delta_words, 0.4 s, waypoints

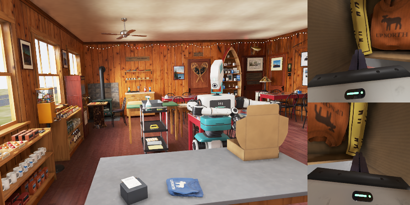R 696 531 1496, 20 81 -54, 10 -57 -81, 2. L 904 527 1523, -8 81 -58, -10 57 82, 2. Base. Camera 672, 0 13 99, 100 4 0

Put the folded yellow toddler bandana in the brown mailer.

R left 1 down 28 away 7 tipaway 0 close 2 L left 2 down 20 away 14 tipaway 0 close 2 B500500500
